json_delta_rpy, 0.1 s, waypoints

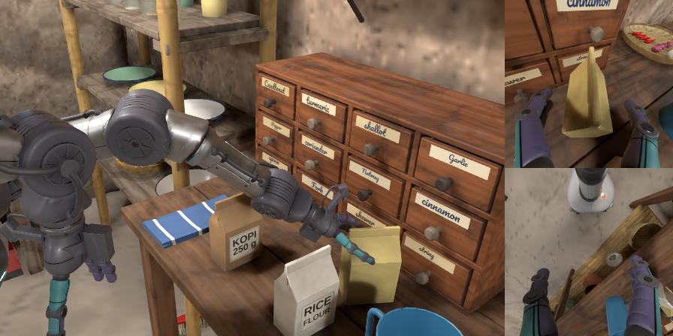R 272 -36 1011, 0 0 -100, 0 100 0, 83, tips 0 -50 96, 8 49 97, -8 49 97. L 572 282 891, 83 14 -54, 20 -98 4, 78, tips 0 45 96, 8 -44 97, -8 -45 97. Camera 498 -345 1349, -15 87 -47, 99 17 0

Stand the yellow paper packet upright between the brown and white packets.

{"right": {"position": {"x": -1.0, "y": -0.3, "z": -0.2}}, "left": {"position": {"x": 11.8, "y": 2.0, "z": -24.0}, "rotation": {"roll": 0.0, "pitch": 0.0, "yaw": 0.5}, "grip": 0.84, "thumb": {"thumb_x": 0.0, "thumb_y": -4.0, "thumb_z": -0.1}, "index": {"index_x": 0.0, "index_y": 4.0, "index_z": 0.0}, "middle": {"middle_x": 0.0, "middle_y": 4.9, "middle_z": 0.0}}}
